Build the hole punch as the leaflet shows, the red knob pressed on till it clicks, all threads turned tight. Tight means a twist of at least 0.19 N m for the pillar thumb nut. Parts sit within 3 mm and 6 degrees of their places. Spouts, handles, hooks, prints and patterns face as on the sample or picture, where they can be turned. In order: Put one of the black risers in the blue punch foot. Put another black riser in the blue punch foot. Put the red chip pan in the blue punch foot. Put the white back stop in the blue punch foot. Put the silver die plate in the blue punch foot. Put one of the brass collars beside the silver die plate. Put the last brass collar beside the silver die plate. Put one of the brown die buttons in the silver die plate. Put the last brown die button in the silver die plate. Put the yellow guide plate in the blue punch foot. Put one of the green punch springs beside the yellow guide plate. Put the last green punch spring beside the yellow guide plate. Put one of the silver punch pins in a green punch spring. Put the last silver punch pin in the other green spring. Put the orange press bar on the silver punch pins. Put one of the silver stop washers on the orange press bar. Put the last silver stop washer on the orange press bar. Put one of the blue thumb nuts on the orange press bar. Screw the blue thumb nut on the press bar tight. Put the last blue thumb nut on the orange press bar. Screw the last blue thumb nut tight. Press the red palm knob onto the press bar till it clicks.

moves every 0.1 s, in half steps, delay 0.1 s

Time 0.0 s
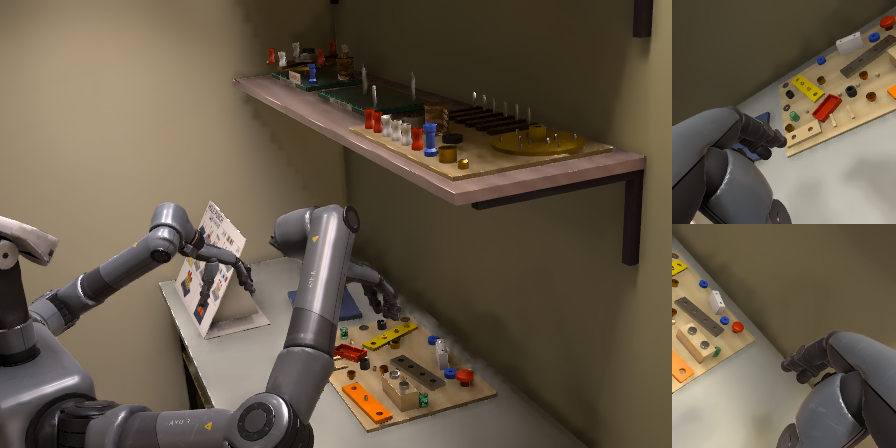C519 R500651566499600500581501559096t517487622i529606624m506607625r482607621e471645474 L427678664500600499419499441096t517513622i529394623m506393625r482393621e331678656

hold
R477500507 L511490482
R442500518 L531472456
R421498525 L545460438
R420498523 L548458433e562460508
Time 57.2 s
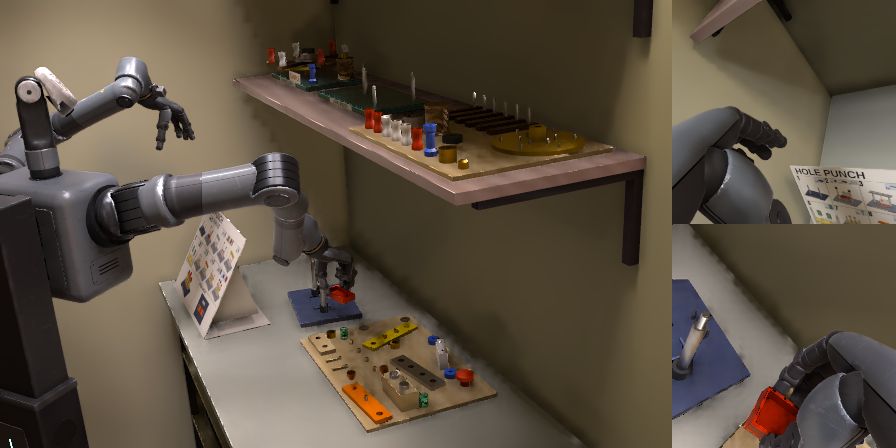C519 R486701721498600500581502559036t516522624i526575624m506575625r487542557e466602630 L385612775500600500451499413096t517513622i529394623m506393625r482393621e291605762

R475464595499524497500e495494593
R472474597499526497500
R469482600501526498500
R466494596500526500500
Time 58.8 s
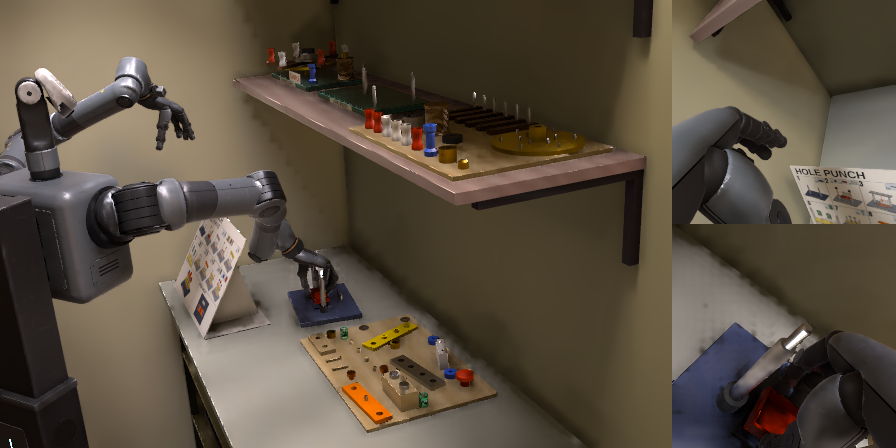C519 R472722764500600499597501522036t516522624i526575624m506575625r486543556e452625681 L385612775500600499451499413096t517513622i529394623m506393625r482393621e292605762

hold
hold
R498504499
R498508499e495502507
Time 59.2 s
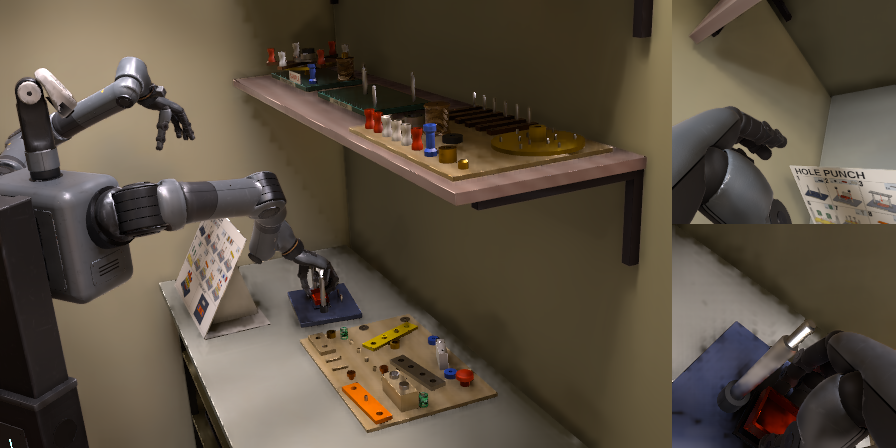C519 R473723764500600500597500522036t516522624i526575624m506575625r486543556e452626681 L385612775500600499451499413096t517513622i529394623m506393625r482393621e292605762

R498510499497500501500e493502508
R500510500e493504506
R500508500500500500500
hold
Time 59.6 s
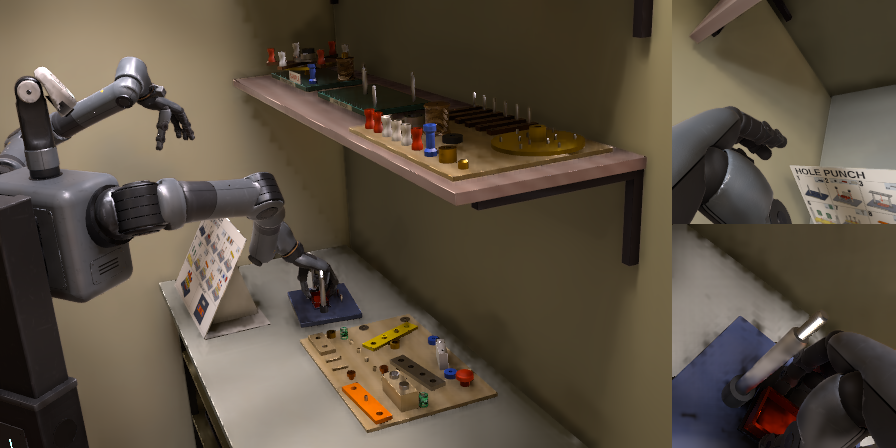C519 R472725764499600498597501522036t516522624i526575624m506575625r486543556e450626682 L385612775500600499451499413096t517513622i529394623m506393625r482393621e291605762

hold
hold
Rt500505499i500497500m500498499
R501500498t500501500i500499500m500499500
Rt500499500i500501500m500501500
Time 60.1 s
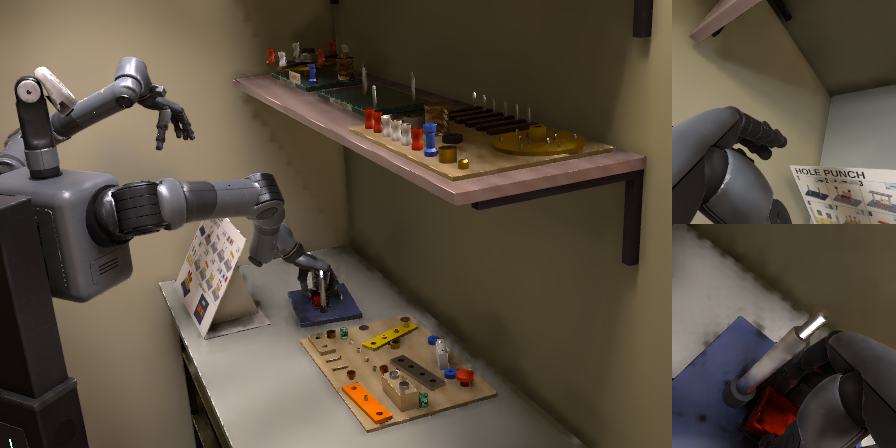C519 R472725764499600499597501522036t516522624i526575625m506575625r486543556e450627682 L385612775500600499451499413096t517513622i529394623m506393625r482393621e291605762

R500498500t500498500i500502500m500502500
R500486500t500498500i500503500m500503500
R500474500t500497500i500503500m500503500
R500468500t500496500r500499502
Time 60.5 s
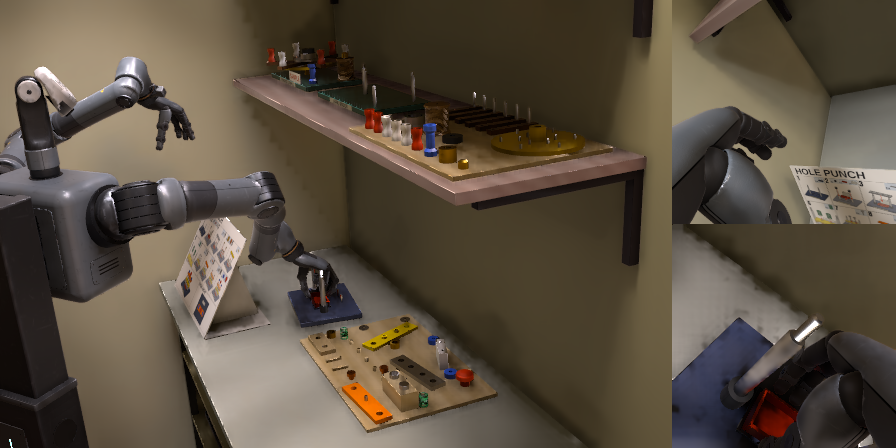C519 R472723764499600499597501522041t516520624i526577625m506577625r486543556e451626682 L385612775500600499451499413096t517513622i529394623m506393625r482393621e291605762

R498470499i500501500m500501500r500498506
R500482500i500499500m500499500r500497507
R500494500i500499500m500499500r500498506
Rt501499500r500500505
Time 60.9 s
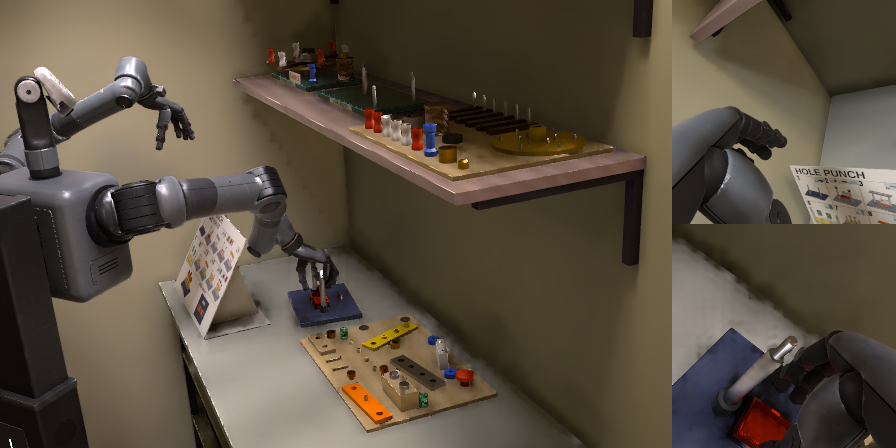C519 R472718764499600499597501522045t516516624i526578625m506578625r487540562e452622680 L385612775500600499451499413096t517513622i529394623m506393625r482393621e291605762

hold
R500498500t501503500i500497500m500497500
R500486500t500505500i500495500m500495500r500500501
R500470500m500495500
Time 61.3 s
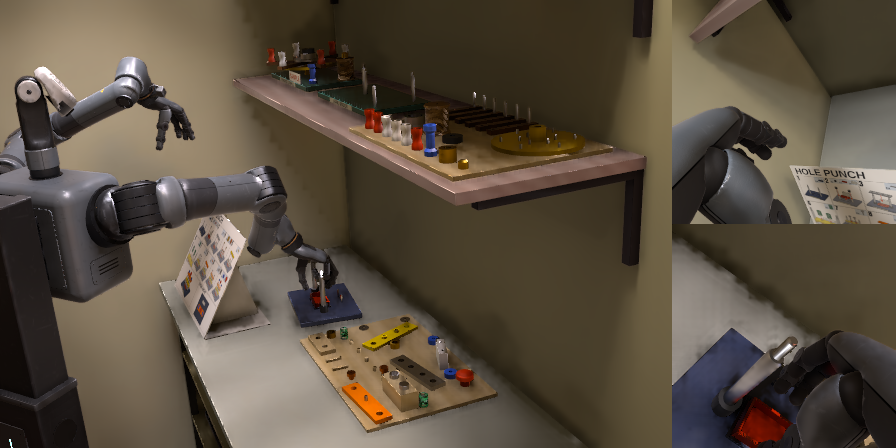C519 R472718764499600499597501522043t517517624i526576625m506577625r487540566e452622680 L385612775500600499451499413096t517513622i529394623m506393625r482393621e291605762

R501448498t500505500i500495500m500495500e511466487
R506430491t500504500i500495500m500495500e516452481
R519424473500502500500t500504500e522444466
R536428454t500506499i500497499m500497499r500500499
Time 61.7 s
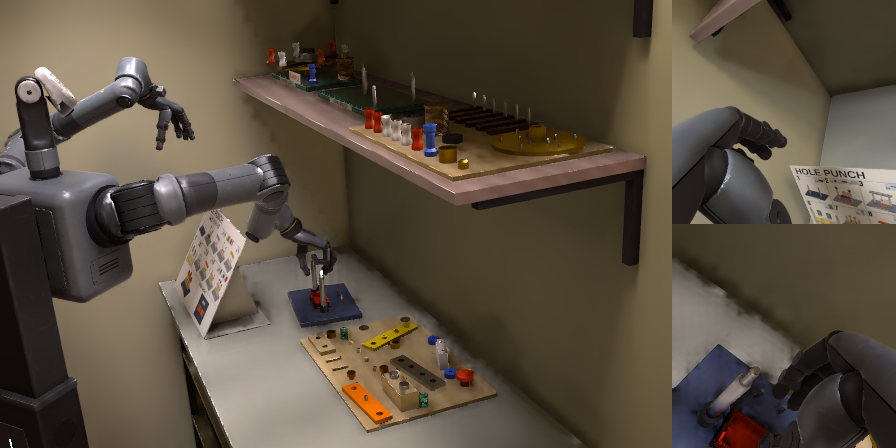C519 R473705763499600499597501522031t517522624i526570625m506570625r487540567e455615678 L385612775500600499451499413096t517513622i529394623m506393625r482393621e292605762

R550440438500504500500t500502500i500499500m500499500r500500501
R559454429500504500500t500505499i500497500m500497499r500500499
R560478425500504500500t500499500i500500501m500500501r500500501
R560498425500504500500e519484436
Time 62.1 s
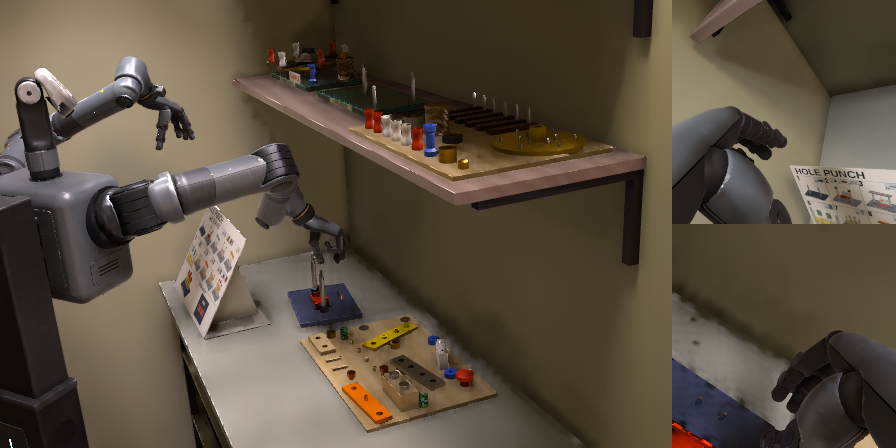C519 R485694749500600500598500519024t517527623i525567625m506567624r487540566e462606663 L385612775500600499451499413096t517513622i529394623m506393625r482393621e292605762

R562510421497504501500e515488441
R565514418500506500500e513494436
R567518417500506500500e510500437
R568516415500506500500e507500440
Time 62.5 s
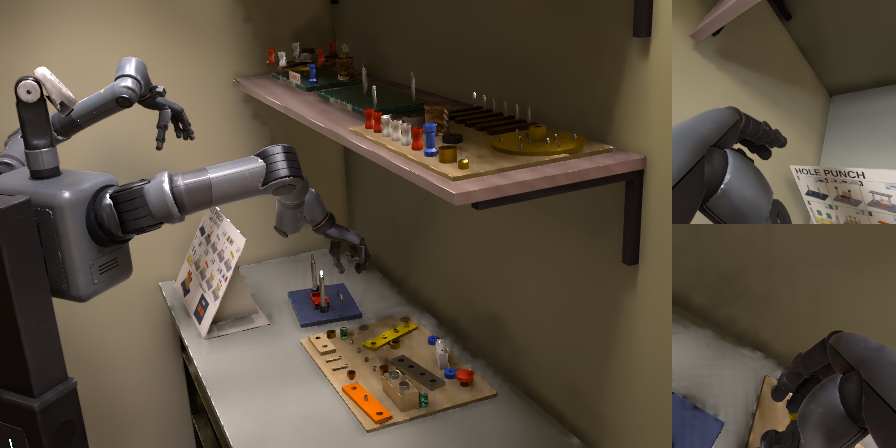C519 R499696731499600500599501516026t517525623i525568625m506568625r487540567e465603649 L385612775500600499451499413096t517513622i529394623m506393625r482393621e291605762

R566516416500506500500e503498443
R565516418500504500500e501498449
R566516416500504500500
R566516416500506500500
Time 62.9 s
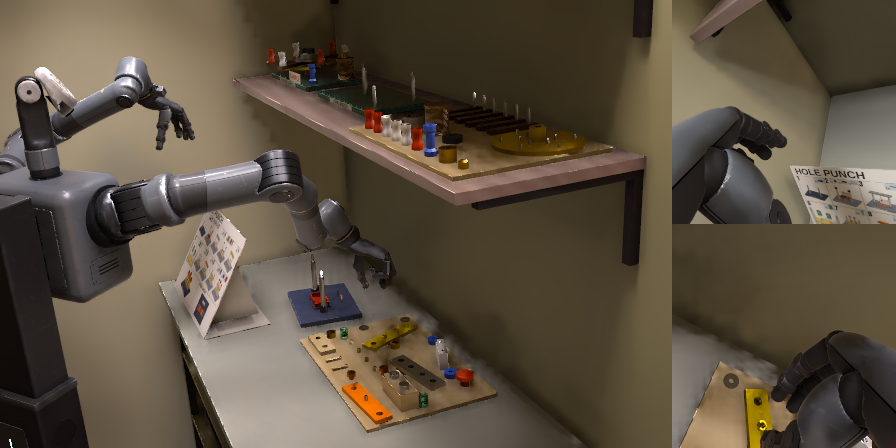C519 R514699713499600500599501512026t517525623i525568625m506568625r487540567e466603636 L385612775500600499451499413096t517513622i529394623m506393625r482393621e291605762

R567516417500506500500
R566516416500504500500
R566516416501504498500
R566516416501506498500
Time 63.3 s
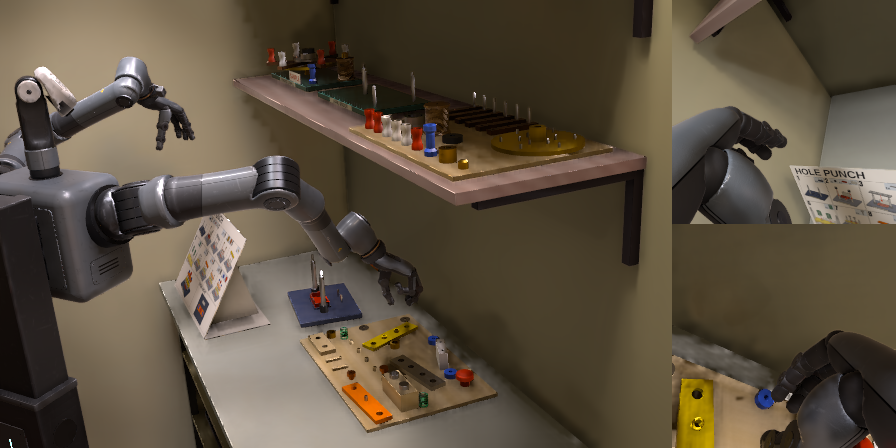C519 R528703694499600500600501508026t517525623i525568625m506568625r487540567e466604627 L385612775500600499451499413096t517513622i529394623m506393625r482393621e291605762

R565516418500506500500e498502488
R564520420500506500500
R555526432
R544534442501504498500
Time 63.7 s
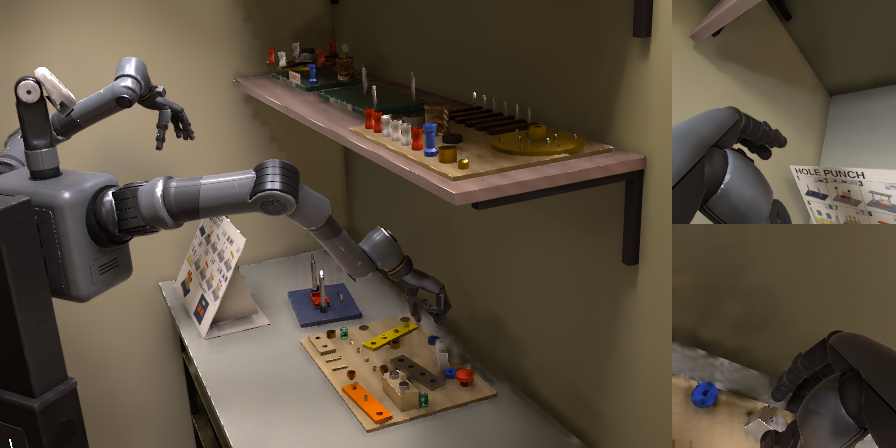C519 R543708676499600500600501504026t517525623i525568625m506568625r487540567e466605624 L385612775500600499451499413096t517513622i529394623m506393625r482393621e291605762

R529534464
R513528484
R501514496
hold
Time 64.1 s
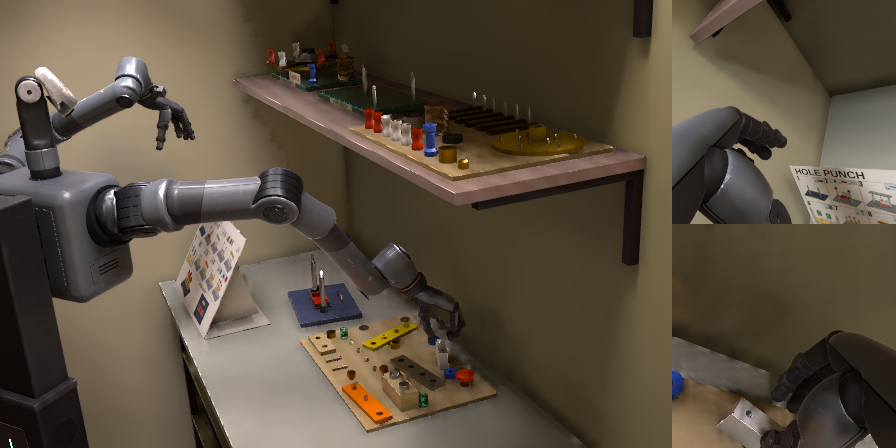C519 R548715670499600501600501503026t517525623i525568625m506568625r487540567e466610625 L385612775500600499451499413096t517513622i529394623m506393625r482393621e291605762

hold
hold
R500510500
R500522500499502502500
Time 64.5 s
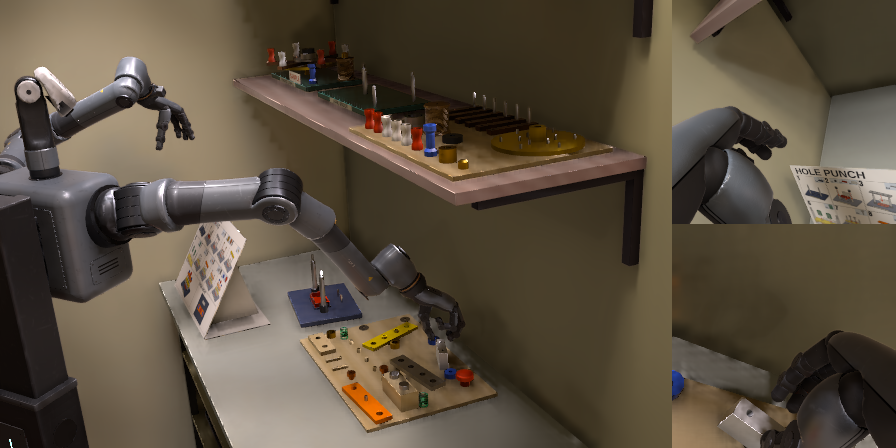C519 R548714670500600501600500503026t517525623i525568625m506568625r487540567e466610625 L385612775500600499451499413096t517513622i529394623m506393625r482393621e291605762

R499534502
R501538503500502500500
R500532500
R500520500
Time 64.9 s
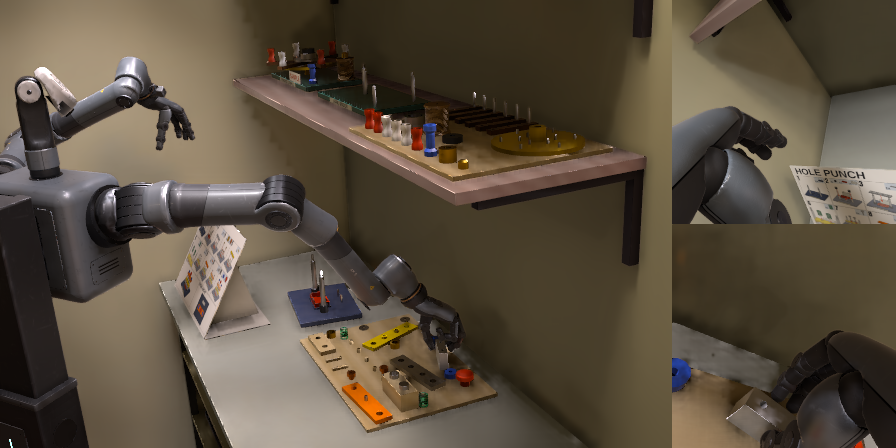C519 R548722670499600500600501501026t517525623i525568625m506568625r487540567e467614628 L385612775500600499451499413096t517513622i529394623m506393625r482393621e291605762

R500510500
hold
hold
hold
Rt500504500i499493499m500494499
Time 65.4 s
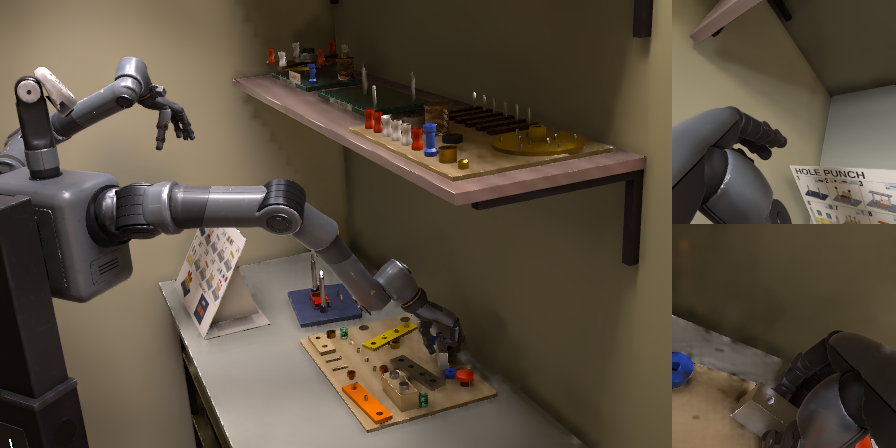C519 R548724670499600501600501501026t517525623i525568625m506568625r487540567e467617629 L385612775500600499451499413096t517513622i529394623m506393625r482393621e291605762

hold
Rm500494500
Rt500503500i500501500m500495500
Rt500499500i500501500m500501500
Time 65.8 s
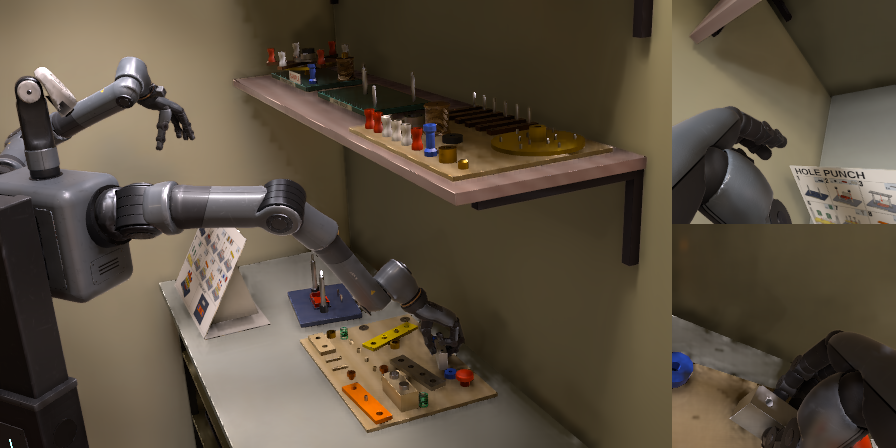C519 R548724670499600501600501501018t517528623i525563624m506563625r487540567e467617629 L385612775500600499451499413096t517513622i529394623m506393625r482393621e291605762

Rt500504499i500498500m500499499r500500499
Rt501508498i500495499m500497498r500500497
Rt501510498i500495499m500495498
R499494502r500500497
R497484503t501510498i500495499r500500497
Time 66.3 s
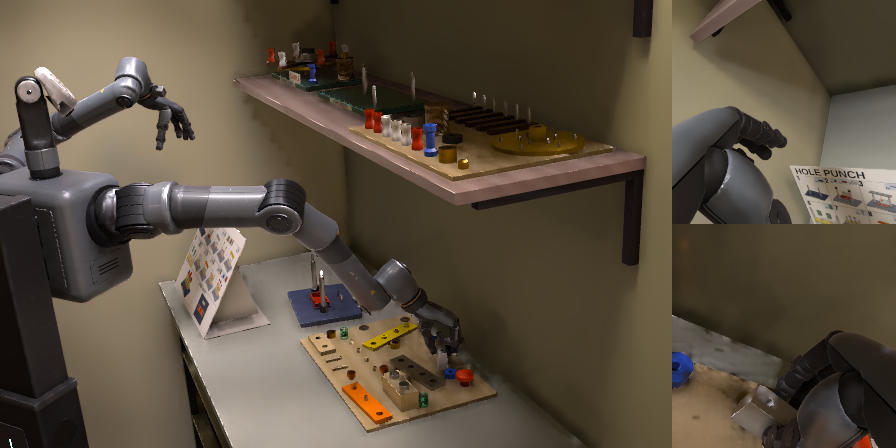C519 R548724670499600501600501501016t517529623i525562625m506562624r487540565e467617629 L385612775500600499451499413096t517513622i529394623m506393625r482393621e291605762

R490472513500498500500i500494499m500495499r500500497
R479462530r500500497e500470500
R466462553500496500500m500495498r500500497
R453470574500494500500
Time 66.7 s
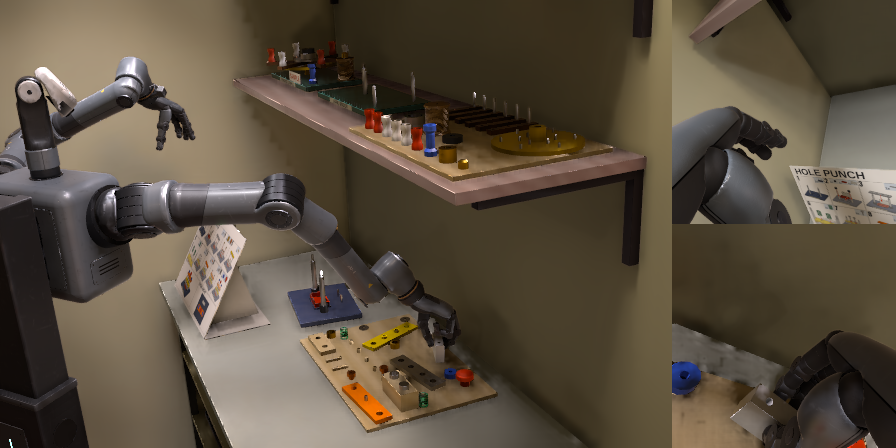C519 R546719673499600500600501502016t517530623i525562625m506562625r487540561e467612628 L385612775500600499451499413096t517513622i529394623m506393625r482393621e292605762

R444480586500494500500r500501497
R442486591500494500500
R440492590500494500500
R442492591500494500500t500510497r500501499e502498539
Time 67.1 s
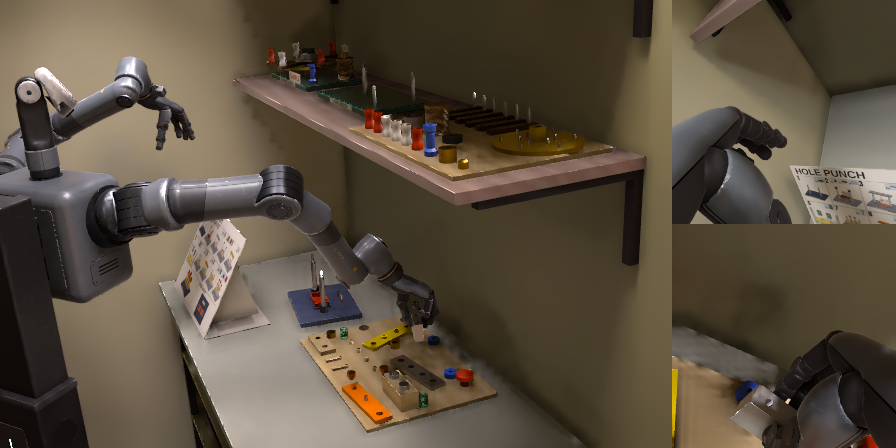C519 R534714691499600500600501507016t517530624i525562625m506562624r487541558e467610631 L385612775500600499451499413096t517513622i529394623m506393625r482393621e292605762

R440492590499492502500e500496548
R440490590499492502500
R440490590500494500500
R442490591500494500500
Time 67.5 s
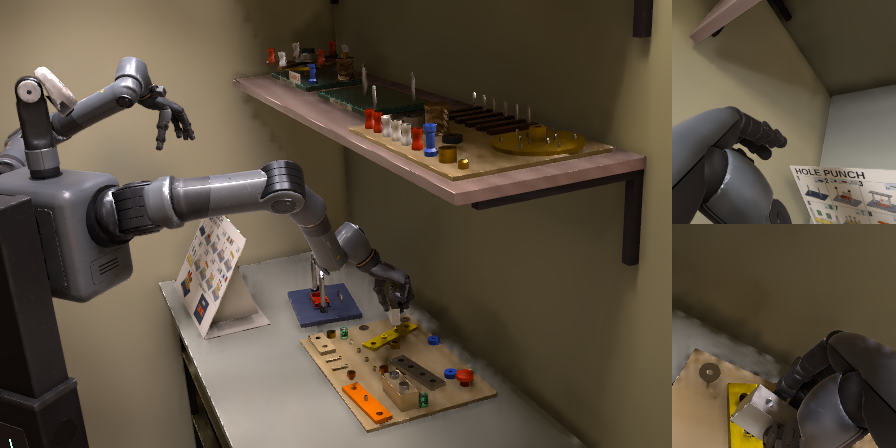C519 R521712711499600500599501512016t516530623i525562625m506562624r487542557e467610641 L385612775500600499451499413096t517513622i529394623m506393625r482393621e291605762

R442492591500494500500
R442490591500494500500e489504560
R440490590500492500500e486502563
R442490591500492500500e483508560
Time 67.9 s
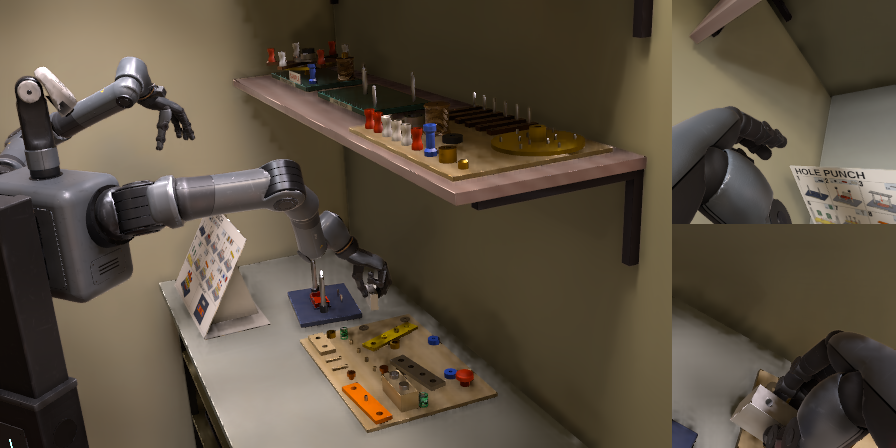C519 R508711731499600500599501516016t516530623i525562625m506562624r487542557e466612653 L385612775500600500451499413096t517513622i529394623m506393625r482393621e291605762

R441492588500494500500e479512565
R440492590500494500500e476514566
R446498586503494499500e472518566
R451514573500494500500
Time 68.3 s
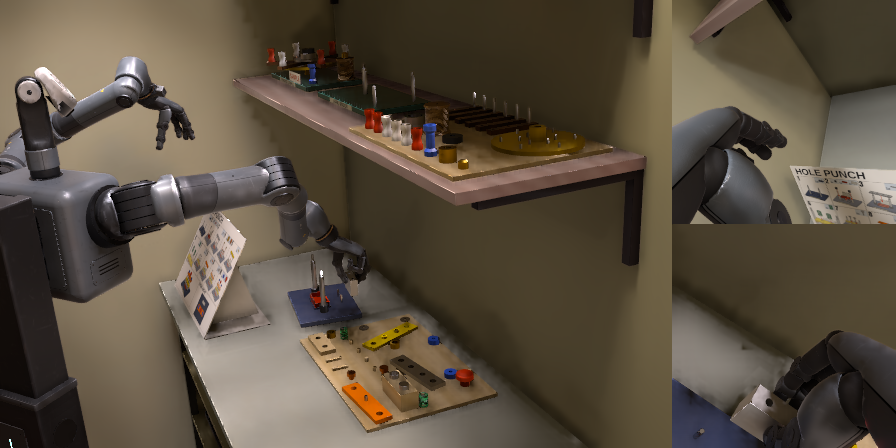C519 R496709751499600499598501522016t516530623i525562625m506562624r487542557e461614667 L385612775500600500451499413096t517513622i529394623m506393625r482393621e292605762

R466518553500496500500
R480524529t502509498i500494498r500501499
R494520510
hold
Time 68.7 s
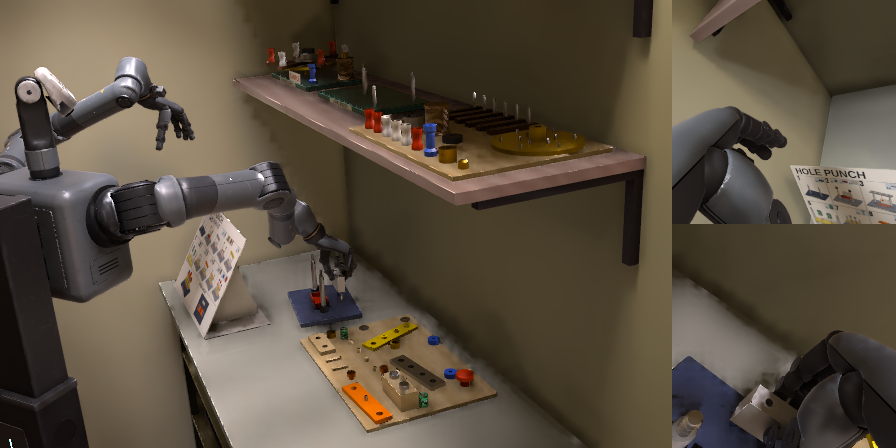C519 R488713764499600499597501525016t517530623i525562625m506562624r487542557e455620678 L385612776500600499451499413096t517513622i529394623m506393625r482393621e291605762

hold
hold
hold
R503504499503502499500
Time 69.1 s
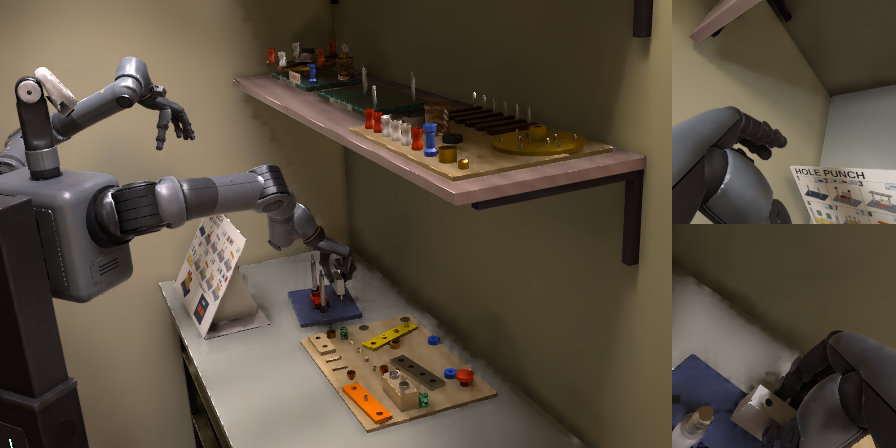C519 R487714764499600500597501525016t517529623i525561625m506562624r486543556e454621678 L385612775500600499451499413096t517513622i529394623m506393625r482393621e292605762

R504510500504504500500
R503512499
R500510500
R498514499
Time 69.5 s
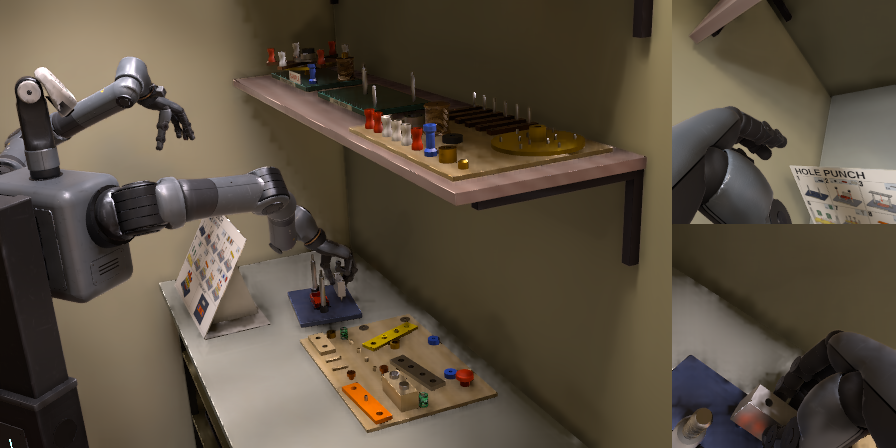C519 R488716764499600502597500523016t517529623i525561625m506562624r486543556e454622678 L385612775500600499451499413096t517513622i529394623m506393625r482393621e292605762

R498516499
R498516499
R500514500
R501508498
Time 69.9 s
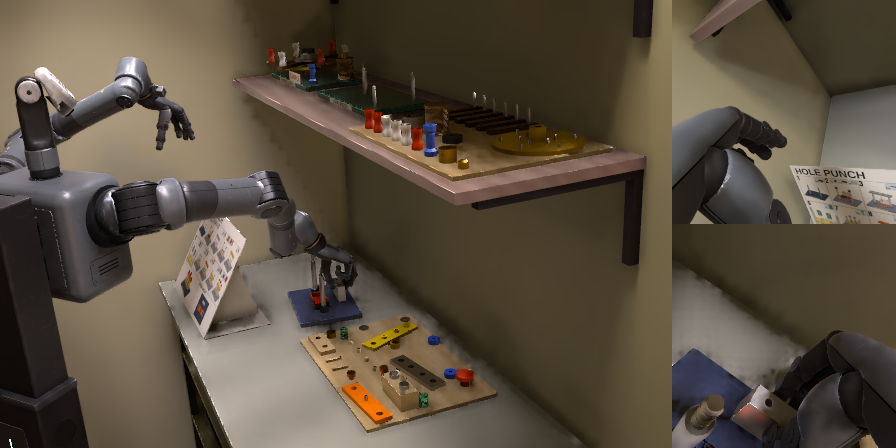C519 R488720764499600502597500523016t517529623i525561625m506562624r486543556e453625679 L385612775500600499451499413096t517513622i529394623m506393625r482393621e292605762

hold
R498498499
hold
Rt501508498i500496498m500497499
R500500500t500503500i500499500m500499500
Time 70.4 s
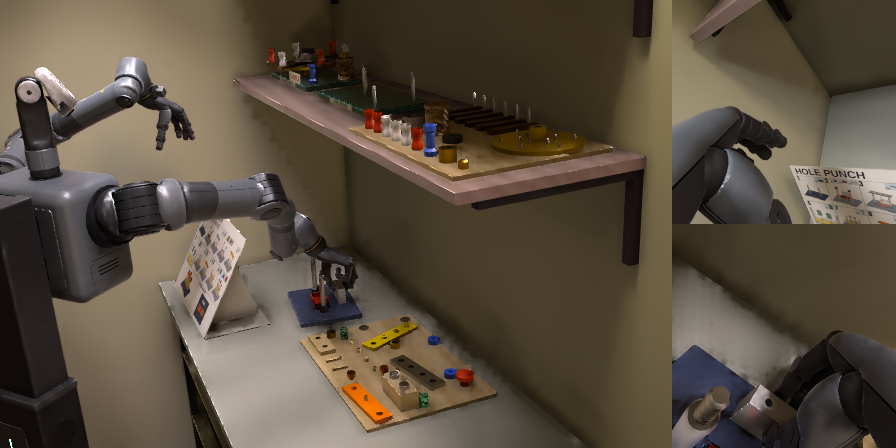C519 R488721764499600502597500523016t517529623i525561625m506562624r486543556e453626679 L385612775500600499451499413096t517513622i529394623m506393625r482393621e292605762

R500502500t500499500i500501500m500501500
Rt500499500i500501500m500501500
R498496499t500498500i500502500m500502500
R498484499t500498500i500502500m500503500
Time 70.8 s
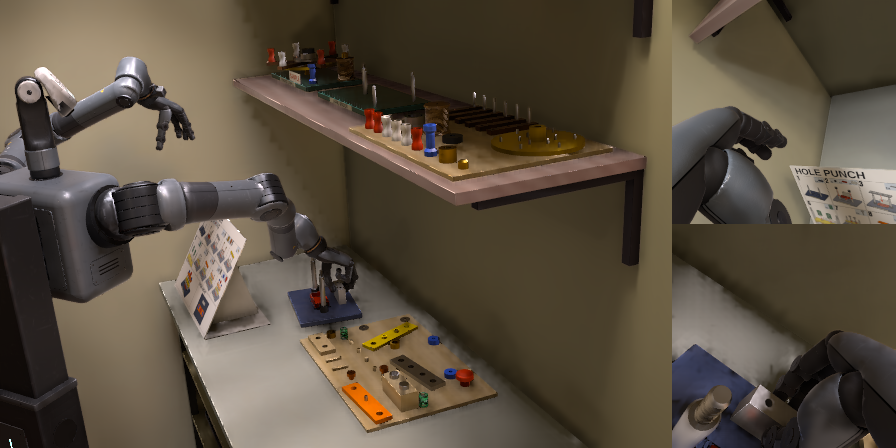C519 R488721764499600502597500523019t517528624i525563625m506563625r486543556e453626679 L385612775500600499451499413096t517513622i529394623m506393625r482393621e292605762

R500466500t500495500i501507500m500506500r500499502e507470494
R501444496t500490500i501512500m500511500r500499505
R503428493t500489500i501513500m500513500r500499505
R510428474500498500500r500499505
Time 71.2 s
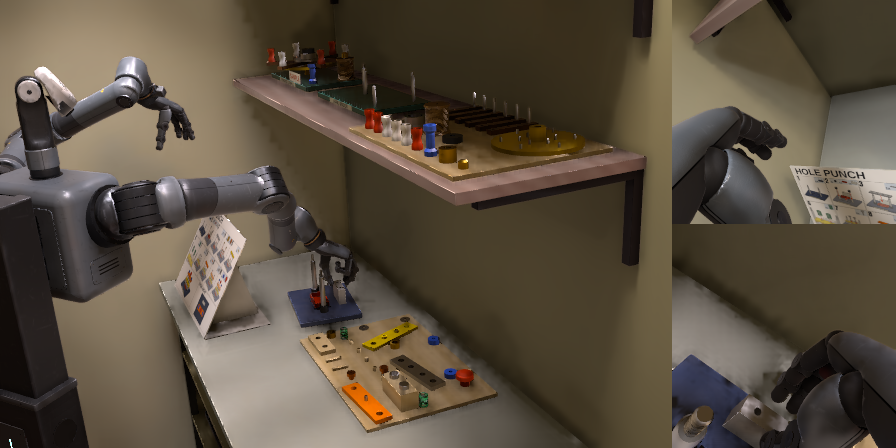C519 R488714764499600502597500523030t517523624i526570625m506569625r487542558e455621677 L385612775500600499451499413096t517513622i529394623m506393625r482393621e291605762

R520440450500496500500r500499505
R532464425500496500500r500499505e534456425
R539486408500494500500e531464418
R543502399500492500500e527474412
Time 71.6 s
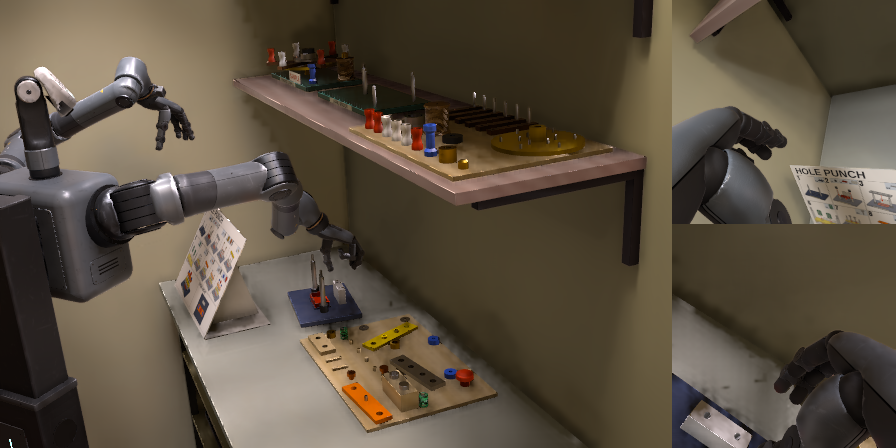C519 R492702754500600502597499525047t517515624i526578625m506579625r487541565e462610665 L385612775500600499451499413096t517513622i529394623m506393625r482393621e291605762

R543510399500492500500
R543516399498494499500
R541520398498494499500
R540518400500492500500
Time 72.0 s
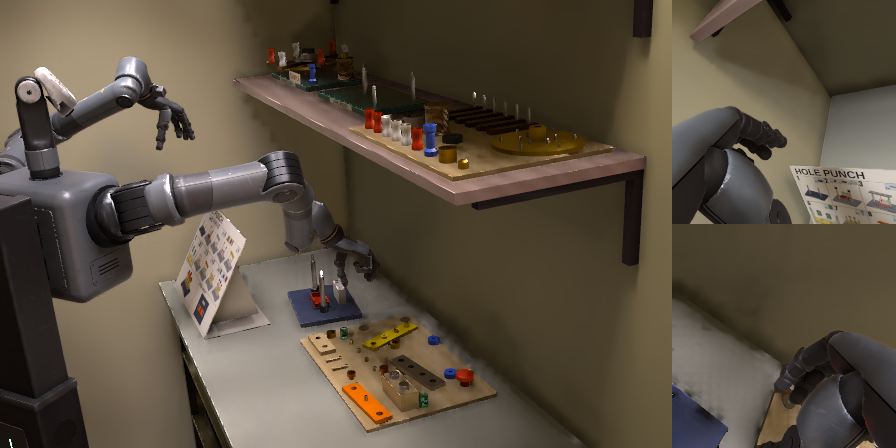C519 R502703731500600502595499530047t517515624i526578625m506579625r487541566e466606646 L385612775500600499451499413096t517513622i529394623m506393625r482393621e292605762

R540518400500492500500
R542518400500494500500e494488433
R542518400498494499500
R542516400499494497500
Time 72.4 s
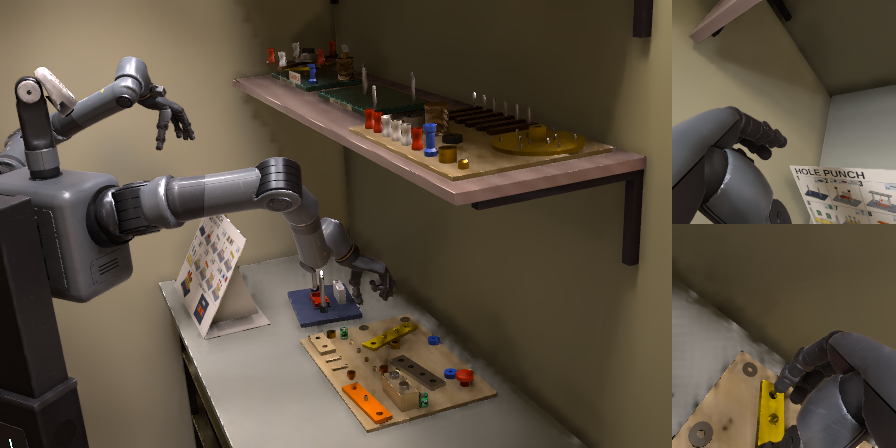C519 R511708709500600502593499536047t517515624i526578625m506579625r487541566e466605629 L385612775500600499451499413096t517513622i529394623m506393625r482393621e291605762

R541518398501494498500
R543518399500492500500
R543518399500492500500
R541518402501494498500
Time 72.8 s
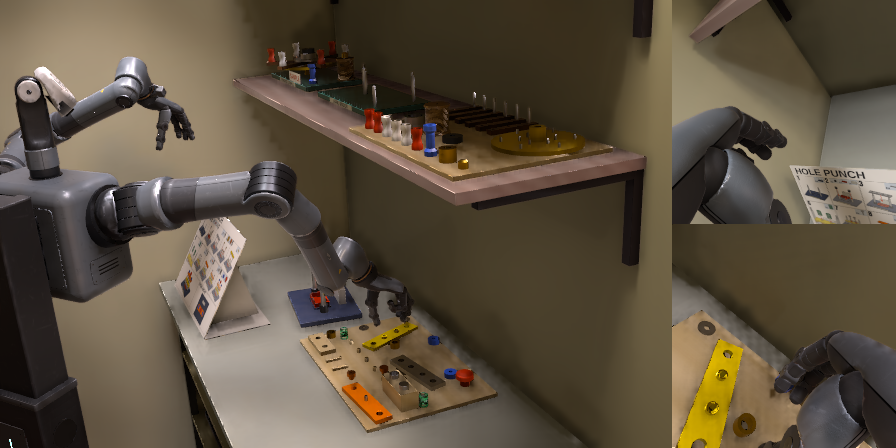C519 R520711686501600502591498541047t517515624i526578625m506579625r487541566e464604616 L385612775500600499451499413096t517513622i529394623m506393625r482393621e291605762

R539520408501494498500
R530520426500496500500
R520522450500496500500
R517522464500496500500
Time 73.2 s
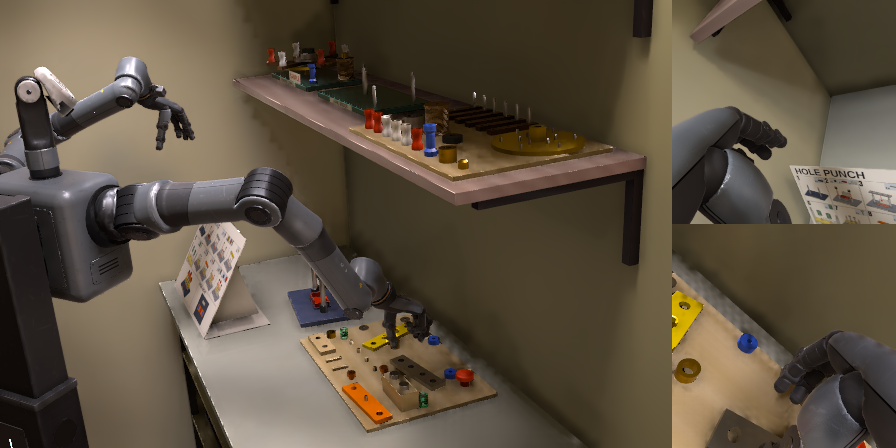C519 R528716667502600502589497545047t517515624i526578625m506579625r487541566e461605609 L385612775500600499451499413096t517513622i529394623m506393625r482393621e291605762

R513524467
R507526477
R503524488
hold
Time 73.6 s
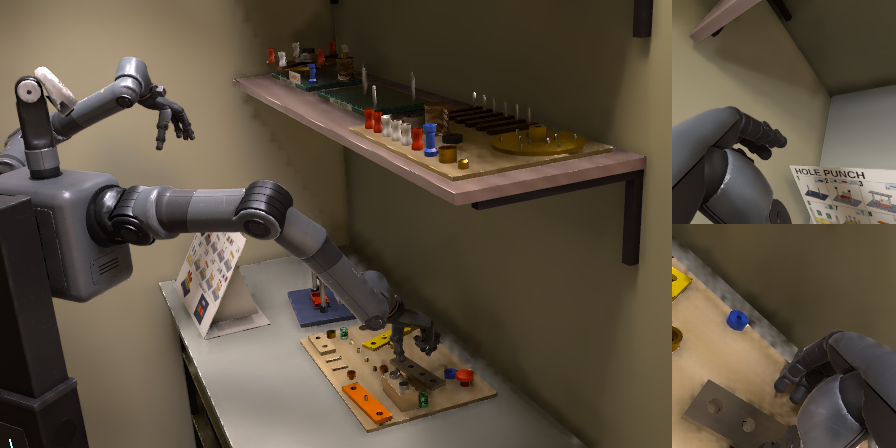C519 R531721660502600502589498546047t517515624i526578625m506579625r487541566e461611606 L385612775500600499451499413096t517513622i529394623m506393625r482393621e291605762

hold
R500498500
hold
hold
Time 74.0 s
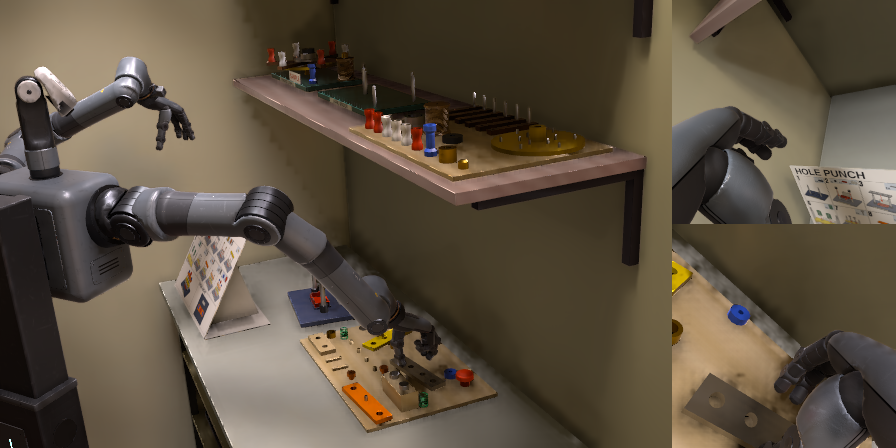C519 R531723659502600502589497546047t517515624i526578625m506579625r487541566e461613606 L385612775500600499451499413096t517513622i529394623m506393625r482393621e291605762

R498508499
R498516499
R499524497
R499528497
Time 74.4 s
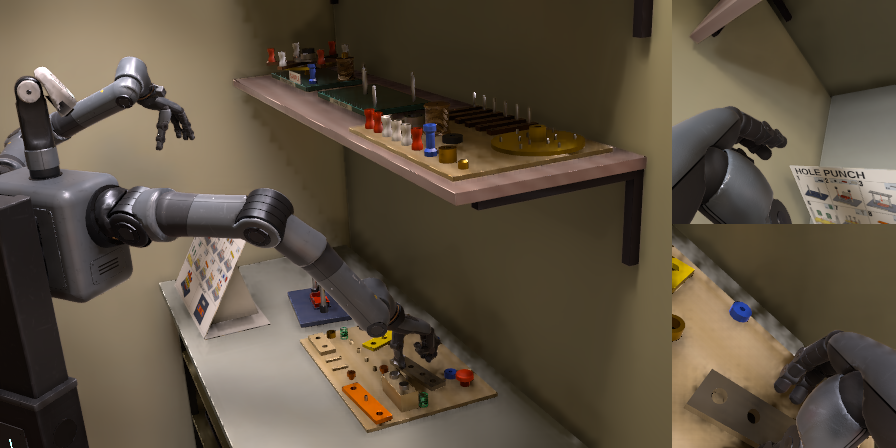C519 R531725659502600502589497546047t517515624i526578625m506579625r487541566e461615606 L385612775500600499451499413096t517513622i529394623m506393625r482393621e291605762

R498524499
R500514500
R500506500
hold
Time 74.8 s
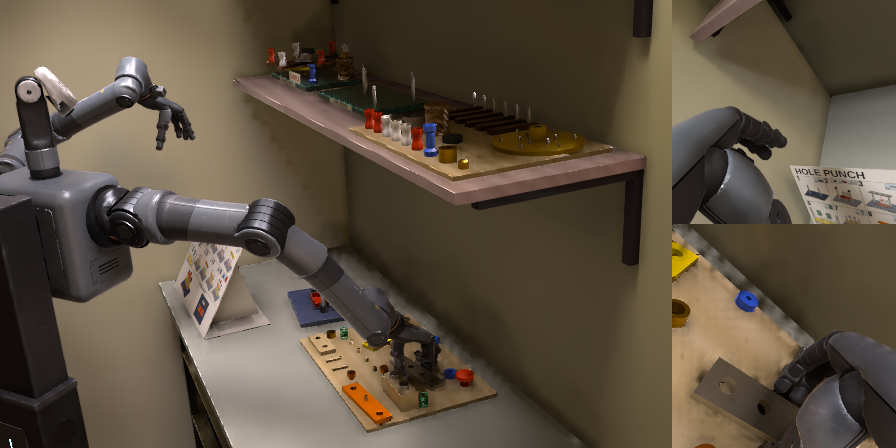C519 R531729659502600502589497546047t517514624i526578625m506579625r487541566e461619606 L385612775500600499451499413096t517513622i529394623m506393625r482393621e291605762

hold
hold
R500500500
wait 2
Rt500506500i500495500m500495500
hold
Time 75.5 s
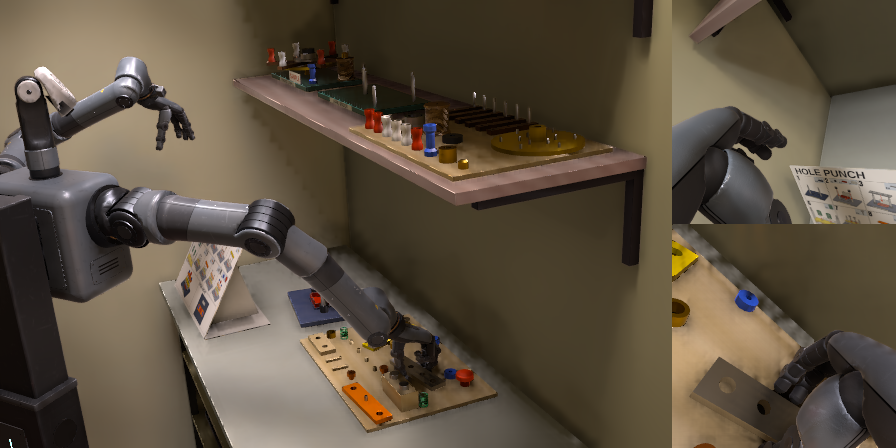C519 R531729659502600502589498546047t517515624i526578625m506579625r487541566e461619606 L385612775500600499451499413096t517513622i529394623m506393625r482393621e291605762

Ri499495500m500495500
Rt500505500i499494500m500501500
Rt500500499i499494500m500501500
Rt501507499i500496499m500496499
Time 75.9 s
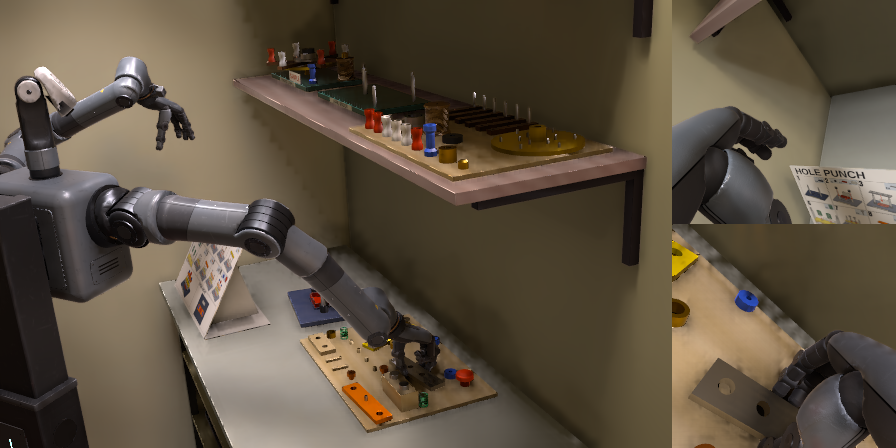C519 R531729659502600502589498546038t517520624i526573625m506576625r487541566e461619606 L385612775500600499451499413096t517513622i529394623m506393625r482393621e291605762

R500500500t502523494i499489497m500487496r500500498
Rt504537488i499483495m500481494r500500497
R499494502t505540484i498480494m500481493
R499488502t505540484i498479494m500481493r500500497
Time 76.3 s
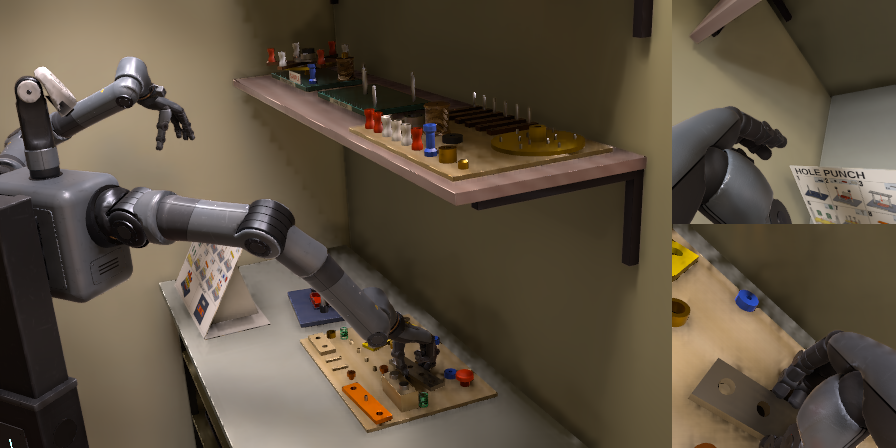C519 R531729659502600502589498546034t516522623i526571625m506573624r487541564e461619606 L385612775500600499451499413096t517513622i529394623m506393625r482393621e291605762

R499480504m500480493r500500497
R495476507i498480494m500479492
R492462520t504534487i498479493m500477491r500500497
R481450536500504500500e501448513
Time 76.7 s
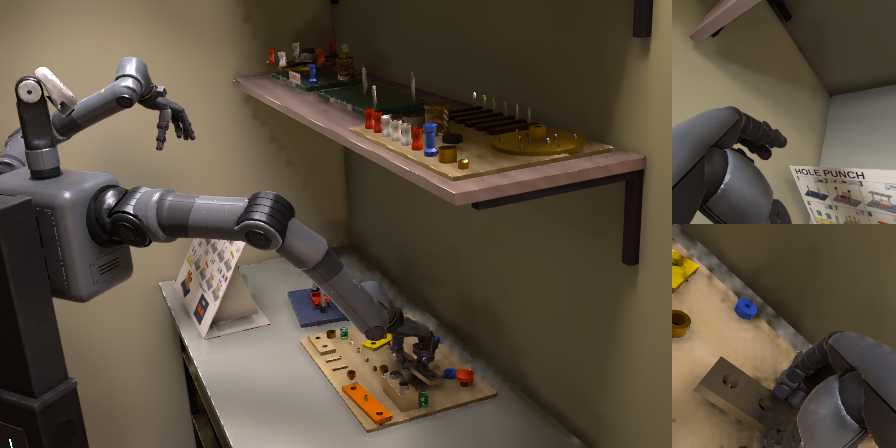C519 R530725660502600502589498546028t517527622i526570625m506573625r487541561e461615606 L386612775500600499451499413096t517513622i529394623m506393625r482393621e291605762

R468448554501506498500
R456452568498508499500m500477490r500501498
R452456582498508499500
R451460584500508500500
